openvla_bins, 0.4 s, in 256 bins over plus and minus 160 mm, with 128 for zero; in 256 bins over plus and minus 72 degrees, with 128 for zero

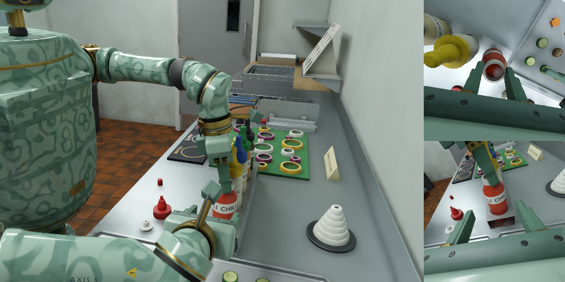R 4 141 597, 23 -8 97, 97 13 -22, 72. L 30 88 678, 16 91 38, 0 39 -92, 37. Base. Camera 1387, 2 -92 -39

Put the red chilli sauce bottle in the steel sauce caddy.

128 128 128 128 128 128 167 128 129 129 128 128 128 130 128 128 128
